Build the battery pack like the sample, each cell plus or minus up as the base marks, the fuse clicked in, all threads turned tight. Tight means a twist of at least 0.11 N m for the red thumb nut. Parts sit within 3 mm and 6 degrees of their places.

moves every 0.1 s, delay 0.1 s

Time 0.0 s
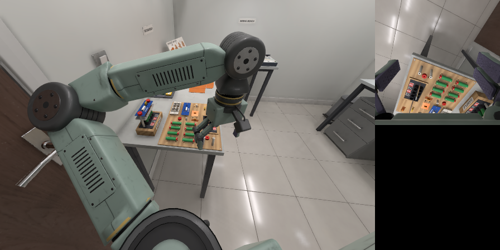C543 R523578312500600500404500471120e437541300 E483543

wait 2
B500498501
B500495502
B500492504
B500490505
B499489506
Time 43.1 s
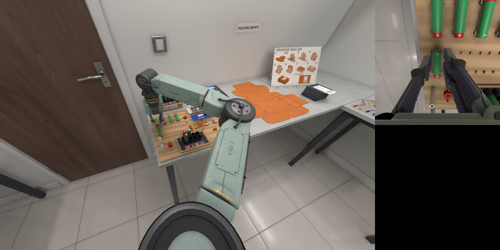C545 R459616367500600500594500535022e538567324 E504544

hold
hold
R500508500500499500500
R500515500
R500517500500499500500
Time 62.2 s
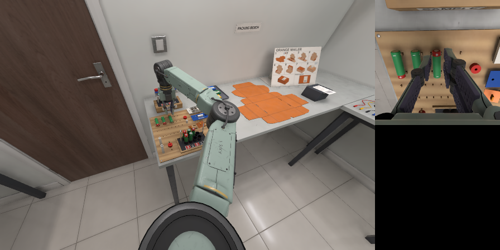C545 R471616396500600500594500534022e528572329 E504544

R498515500500498500500
R499517500500498500500
R500513500
R500509500
R500506500
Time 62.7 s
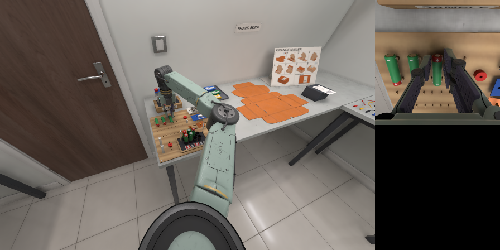C545 R470623396500600500593500536022e529575329 E504544

hold
R500501500500500500488
hold
hold
hold
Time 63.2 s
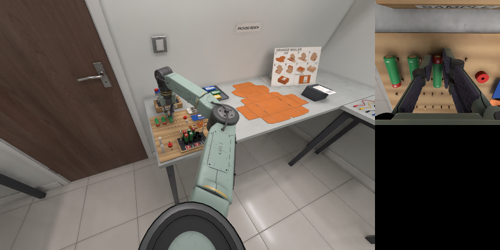C545 R470624396500600500593500536018e529576329 E504544

hold
hold
R500500500
R500493499
R501485498501499501500
R506476492506497506500
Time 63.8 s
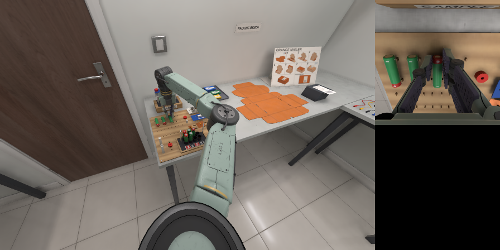C545 R470623395500600500593500536017e529575328 E504544

R513473485511494511500
R519474479515492515500
R520479475517491517500e563522462
R522482473518491518500e560532455
R522482473518490518500e552539451
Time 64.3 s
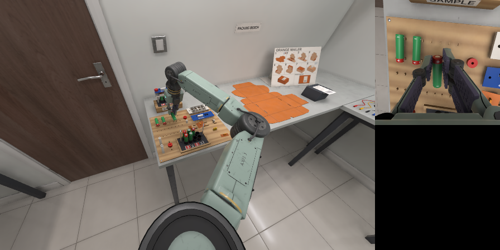C545 R477611387480596520588509547017e553578316 E504544

R523482473518490518500
R522483472518490518500
R523484473518490517500
R524484473519490518500
R523485473519490518500
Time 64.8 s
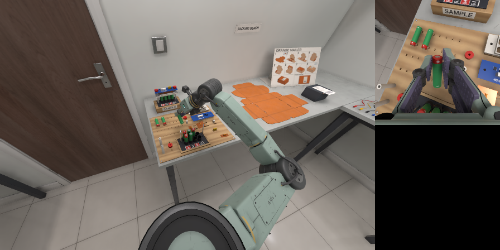C545 R490601371444570544572516567017e576608282 E504544

R523486473519490517500
R523486474518490517500
R524486474518490518500
R524488474519490518500
R523493475518491517500
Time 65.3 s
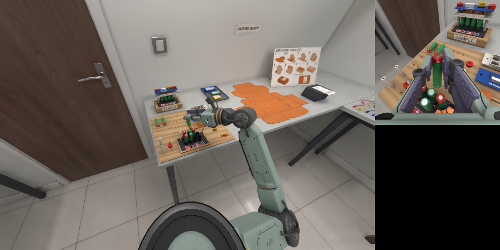C545 R502594358421534550557511582017e571632262 E504544

R520503478516491515500
R515514482513492512500
R509527490508495507500
R504536496503498503500
R500532499
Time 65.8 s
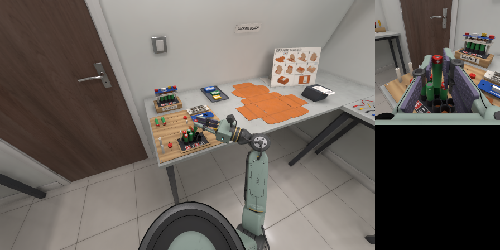C545 R511598348410501544544500590017e552653251 E504544

R500520500500499500500
R500511500
R500506500
hold
hold
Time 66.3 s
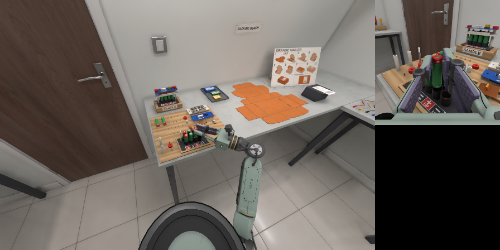C545 R511608348410500543543500590017e544658249 E504544

hold
R500501501
R500503501
R500504500
R500505500
R500505500
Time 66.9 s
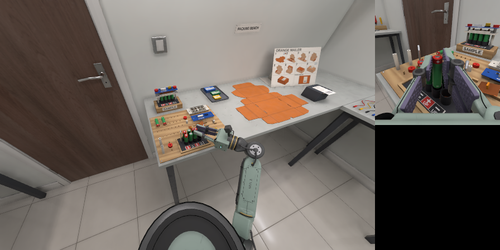C545 R512609348410500543543500590017e543659249 E504544

R500505500
R500505500
R500505500
R500505500
R500505500
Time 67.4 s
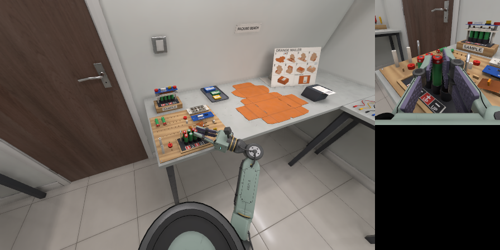C545 R511612348410500543543500590017e541660249 E504544

R500506500
R500506500
R500505500
R500503500
R500502500
